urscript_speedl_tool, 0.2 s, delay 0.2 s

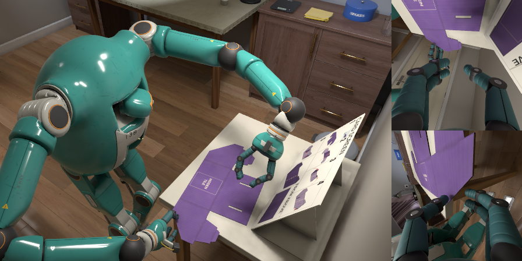R -68 909 549, 39 61 69, -27 79 -55, 31, tips 0 -24 146, 12 24 147, -12 24 147. L 155 740 599, -49 77 -41, 80 21 -57, 26, tips 0 22 145, 12 -21 147, -12 -21 147. Base. Camera 1713, 0 68 74, 100 0 0

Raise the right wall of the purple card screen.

speedl(in_tool([0.016, -0.011, 0.016, 0.00, 0.00, 0.00]), a=5) # right
rq_move(222) # right
set_thumb([0.000, 0.000, 0.000]) # right
set_index([0.000, -0.025, 0.003]) # right
set_middle([0.000, -0.025, 0.003]) # right
speedl(in_tool([0.000, 0.000, 0.000, 0.00, 0.00, 0.00]), a=5) # left
rq_move(201) # left
set_thumb([0.000, 0.000, 0.000]) # left
set_index([0.000, 0.000, 0.000]) # left
set_middle([0.000, 0.000, 0.000]) # left
set_base([0.000, 0.000, 0.00])
